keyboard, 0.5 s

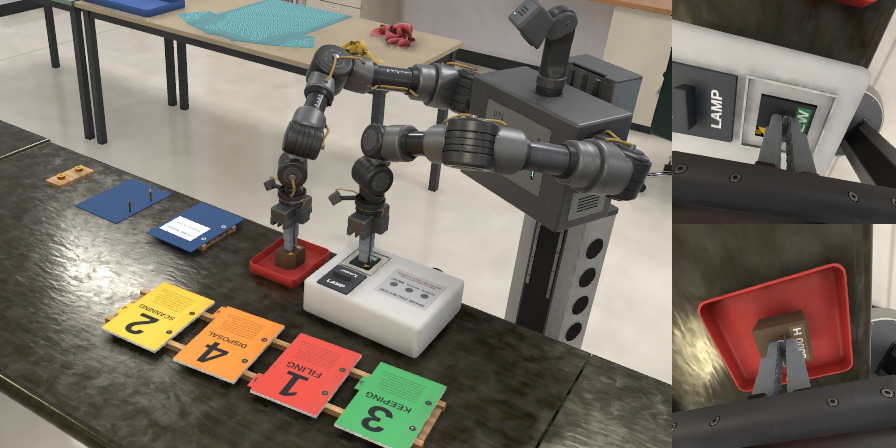R -62 1021 1661, 0 100 0, 55 0 83, 7. L 118 969 1540, 0 100 0, 55 0 83, 7. Base. Camera 1085, 2 50 87, 100 -5 0

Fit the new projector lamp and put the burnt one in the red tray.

R> x7 L> f21 x7
